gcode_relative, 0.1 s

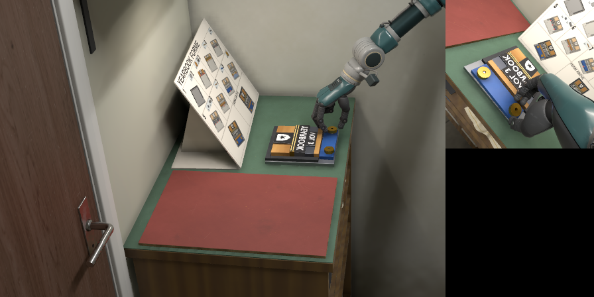R 365 -434 47, -1 0 -100, 98 18 -1, 29, tips 15 25 124, 23 69 125, 6 69 125, -10 40 66, -21 39 59. Base. Camera 476 1349 1096, 9 -85 -52, -99 -6 -9

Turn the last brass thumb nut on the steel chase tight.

G91 G1 X-0.2 Y-0.1 Z-0.9 A0.1 B0.1 C3.6 S29.3
